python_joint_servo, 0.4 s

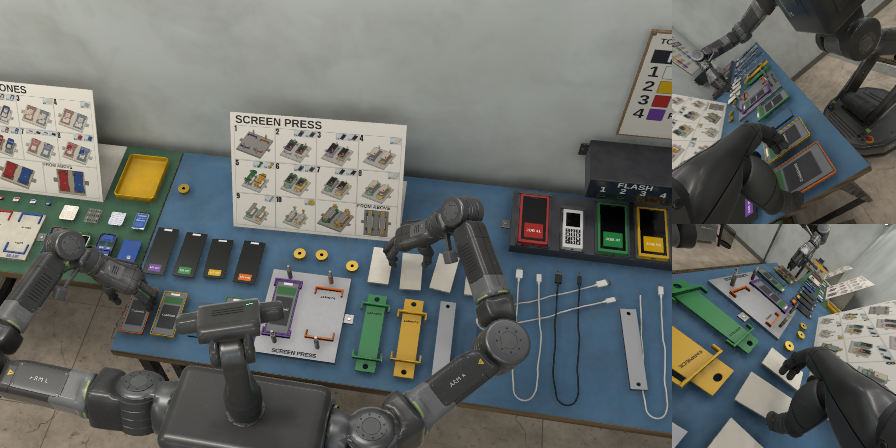R joints 89 45 -69 72 114 -86 -66, 550 -227 53, 0 2 -100, -6 100 2, 56, tips 15 12 124, 24 82 126, 6 82 125, -10 40 66, -21 39 60. L joints 71 92 -60 106 129 -83 -77, 342 389 52, 0 -3 -100, -1 100 -3, 64, tips 16 -7 124, 24 -86 126, 6 -86 125, -10 -40 66, -22 -39 60. Torso joints 199. Base. Camera -438 -334 1635, 55 15 -82, 19 -98 -6
right.servo_j([1.547, 0.789, -1.204, 1.263, 1.996, -1.506, -1.157])
right.gripper.move(0.056)
right.move_thumb(0.015, 0.012, 0.124)
right.move_index(0.024, 0.082, 0.126)
right.move_middle(0.006, 0.082, 0.125)
right.move_ring(-0.010, 0.040, 0.066)
right.move_little(-0.021, 0.039, 0.060)
left.servo_j([1.236, 1.614, -1.039, 1.852, 2.257, -1.455, -1.340])
left.gripper.move(0.064)
left.move_thumb(0.016, -0.007, 0.124)
left.move_index(0.024, -0.086, 0.126)
left.move_middle(0.006, -0.086, 0.125)
left.move_ring(-0.010, -0.040, 0.066)
left.move_little(-0.022, -0.039, 0.060)
torso.move(0.199)
base.move(0.000, 0.000, 0.000)

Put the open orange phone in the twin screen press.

right.servo_j([1.547, 0.789, -1.203, 1.265, 1.996, -1.506, -1.156])
right.move_thumb(0.015, 0.011, 0.124)
left.servo_j([1.219, 1.614, -1.055, 1.860, 2.248, -1.427, -1.353])
left.gripper.move(0.063)
left.move_thumb(0.016, -0.009, 0.124)
left.move_middle(0.006, -0.085, 0.125)
left.move_little(-0.021, -0.039, 0.059)
